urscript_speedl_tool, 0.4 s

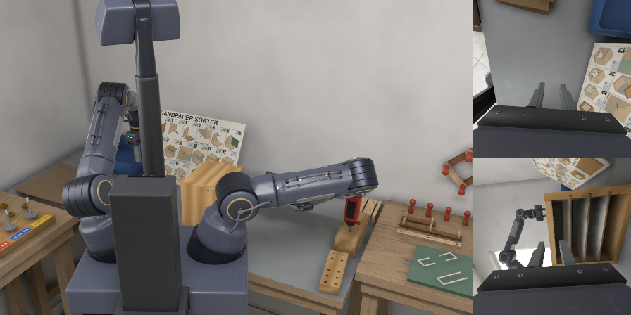R 27 837 1530, -90 0 43, 0 100 0, 30. L -371 843 1753, 0 100 -1, 42 1 91, 30. Base. Camera 1019, 0 43 90, 100 0 0

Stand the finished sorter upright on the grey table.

speedl(in_tool([-0.001, 0.000, -0.050, 0.00, 0.00, 0.00]), a=5) # right
rq_move(186) # right
speedl(in_tool([0.000, 0.000, 0.000, 0.00, 0.00, 0.00]), a=5) # left
rq_move(186) # left
set_base([0.000, 0.000, 0.000])
